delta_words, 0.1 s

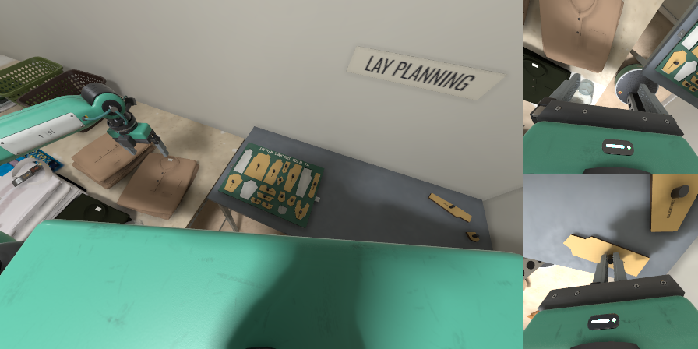R 701 724 -42, 1 100 1, 100 -1 6, 10. L -406 496 395, 0 100 0, 100 0 -7, 110. Base. Camera 746, 0 86 52, 100 0 0

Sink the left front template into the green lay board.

R left 2 down 1 away 1 close 10 L right 0 B500500500
